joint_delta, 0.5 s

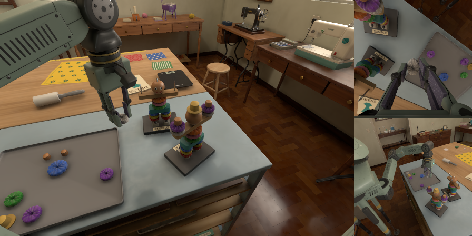R joints -51 117 65 106 56 104 94, 617 -77 1050, -1 0 -100, -36 93 0, 29. Torso joints 598. Base. Camera 231 -40 1337, 67 -37 -64, -48 -88 0

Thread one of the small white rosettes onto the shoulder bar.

R779544596241539542274496 B500500500
